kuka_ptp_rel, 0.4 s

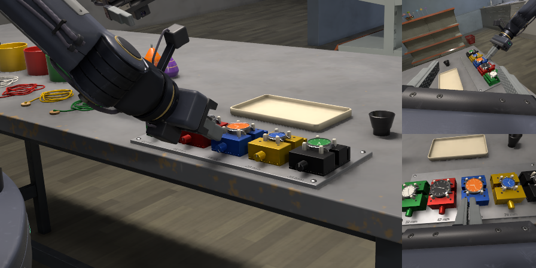R joints 100 -55 110 130 130 45 58, 458 16 893, 66 49 -57, 60 -80 0, 3. L joints 54 18 16 93 55 94 39, 432 317 1045, 34 -93 -13, -90 -28 -32, 110. Torso joints 416. Camera 270 -896 1191, 18 93 -31, 98 -20 -6

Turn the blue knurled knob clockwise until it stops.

R: PTP_REL {A1 2.65, A2 -0.70, A3 0.19, A4 -0.35, A5 -0.10, A6 1.99, A7 -1.16}
R: GRIP(6.3)
L: PTP_REL {A1 -0.06, A2 0.03, A3 0.01, A4 -0.02, A5 -0.01, A6 -0.07, A7 0.04}
